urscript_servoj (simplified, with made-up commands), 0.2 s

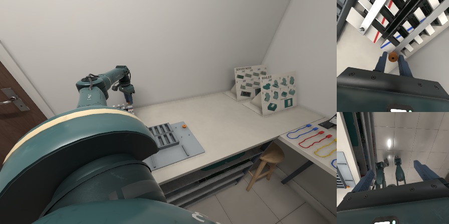R joints 114 37 -90 107 -68 98 -108, 398 -124 313, 0 0 -100, 0 -100 0, 110. L joints 54 87 -57 38 -89 87 145, 260 780 136, 0 0 -100, -27 96 0, 31. Torso joints 395. Base. Head 54 36. Camera 81 71 538, 48 65 -59, 81 -59 0
right: servoj([1.9821, 0.6459, -1.5728, 1.8752, -1.1814, 1.7031, -1.8866])
right: rq_move(0)
left: servoj([0.9404, 1.5214, -0.9914, 0.6578, -1.5486, 1.5153, 2.5373])
left: rq_move(183)
set_torso([0.395])
set_base([0.000, 0.000, 0.0000])
set_head([0.9415, 0.6284])

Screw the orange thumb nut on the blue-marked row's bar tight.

left: servoj([1.0069, 1.5236, -1.0682, 0.6579, -1.5374, 1.5112, 2.5371])
set_head([0.9395, 0.6285])
